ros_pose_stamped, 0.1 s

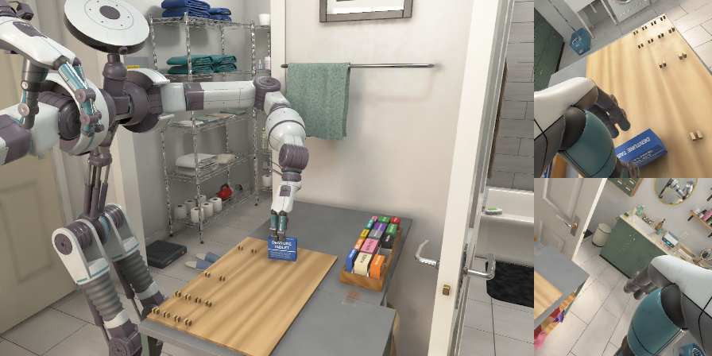R 405 -563 1390, 0 0 -100, 100 0 0, 119, tips 21 -14 152, 30 130 154, 6 130 155. L 608 77 931, -2 15 -99, -8 99 15, 47, tips 21 -24 154, 34 -92 155, 9 -92 155. Base. Camera 951 -1081 1490, -31 90 -29, 95 32 -1
right_pose: {position: {x: 0.4052, y: -0.5628, z: 1.3902}, orientation: {x: -0.707, y: -0.707, z: 0.000, w: 0.001}}
right_gripper: {position: 0.1190}
right_thumb: {thumb_x: 0.0213, thumb_y: -0.0136, thumb_z: 0.1519}
right_index: {index_x: 0.0300, index_y: 0.1296, index_z: 0.1536}
right_middle: {middle_x: 0.0057, middle_y: 0.1303, middle_z: 0.1545}
left_pose: {position: {x: 0.6085, y: 0.0772, z: 0.9309}, orientation: {x: 0.041, y: -0.996, z: -0.073, w: 0.006}}
left_gripper: {position: 0.0471}
left_thumb: {thumb_x: 0.0211, thumb_y: -0.0243, thumb_z: 0.1535}
left_index: {index_x: 0.0339, index_y: -0.0918, index_z: 0.1546}
left_middle: {middle_x: 0.0092, middle_y: -0.0917, middle_z: 0.1549}
base: {forward: 0.0000, left: 0.0000, turn_left: 0.000}

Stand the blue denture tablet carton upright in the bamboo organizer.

right_pose: {position: {x: 0.4052, y: -0.5627, z: 1.3903}, orientation: {x: -0.707, y: -0.707, z: -0.001, w: 0.001}}
left_pose: {position: {x: 0.6086, y: 0.0779, z: 0.9293}, orientation: {x: 0.043, y: -0.996, z: -0.073, w: 0.006}}
left_gripper: {position: 0.0462}
left_thumb: {thumb_x: 0.0211, thumb_y: -0.0253, thumb_z: 0.1536}
left_index: {index_x: 0.0339, index_y: -0.0914, index_z: 0.1545}
left_middle: {middle_x: 0.0092, middle_y: -0.0907, middle_z: 0.1549}
base: {forward: -0.0001, left: 0.0000, turn_left: 0.000}
